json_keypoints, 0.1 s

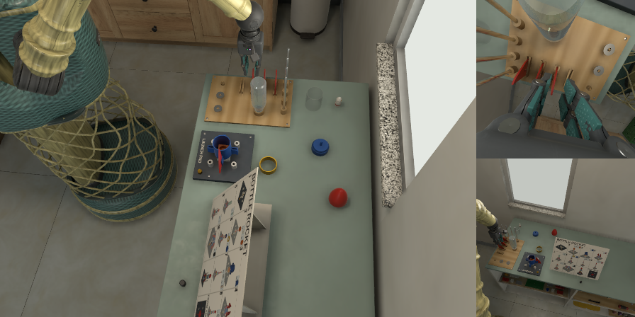R 707 -157 123, 0 0 -100, -96 28 0, 26. Base. Camera 576 -1101 1236, 2 47 -88, 99 -16 -6
{"arm": {"points": [707.2, -157.3, 243.0, 729.3, -163.4, 123.0, 685.1, -150.7, 123.1]}, "base": [0.0, 0.0, 0.000]}

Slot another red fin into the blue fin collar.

{"arm": {"points": [708.2, -158.0, 229.8, 730.3, -164.1, 109.8, 686.1, -151.4, 109.8]}}
